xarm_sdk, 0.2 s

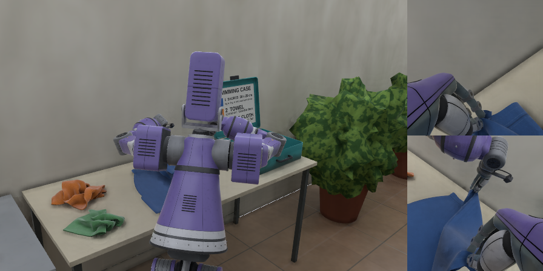R 453 74 230, 1 1 -100, 66 75 2, 0, tips 17 44 122, 22 59 125, 5 60 125, -12 55 122. L 645 381 149, 1 1 -100, -66 -75 -2, 0, tips 17 -45 122, 25 -58 126, 4 -54 124, -12 -50 122. Base. Camera -1209 -222 922, 93 15 -33, 17 -98 3
right.set_servo_cartesian([452.9, 73.6, 230.0, 179.1, -0.2, 138.5])
right.set_gripper_position(4)
right.move_thumb(17.1, 43.8, 121.9)
right.move_index(22.3, 58.5, 125.0)
right.move_middle(4.7, 60.0, 124.6)
right.move_ring(-12.2, 54.7, 121.6)
left.set_servo_cartesian([644.7, 381.1, 148.5, -178.9, -0.1, -41.2])
left.set_gripper_position(0)
left.move_thumb(16.7, -44.8, 122.2)
left.move_index(25.2, -57.6, 125.8)
left.move_middle(3.9, -53.6, 124.2)
left.move_ring(-12.2, -50.2, 122.0)
base.move(0.0, 0.0, 0.0)

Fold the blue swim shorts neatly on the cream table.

right.set_servo_cartesian([451.0, 75.0, 229.0, 179.2, -0.2, 138.5])
right.set_gripper_position(1)
right.move_thumb(19.0, 67.4, 109.8)
right.move_index(20.2, 41.0, 117.6)
right.move_middle(4.9, 51.3, 120.7)
left.set_servo_cartesian([644.6, 381.9, 148.4, -178.9, -0.1, -41.2])
left.move_thumb(18.7, -69.1, 108.8)
left.move_index(19.9, -37.8, 117.0)
left.move_middle(4.5, -46.6, 120.5)
left.move_ring(-12.2, -50.1, 122.0)
